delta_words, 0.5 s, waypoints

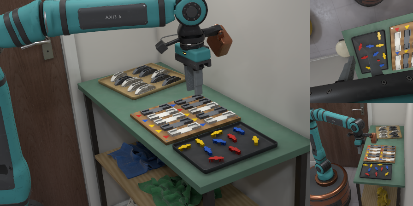R 64 516 1245, 0 100 -1, -46 1 89, 31. Camera 761, -4 40 91, 100 9 0

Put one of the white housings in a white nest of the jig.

R left 52 down 56 away 182 tipaway 1 ccw 4
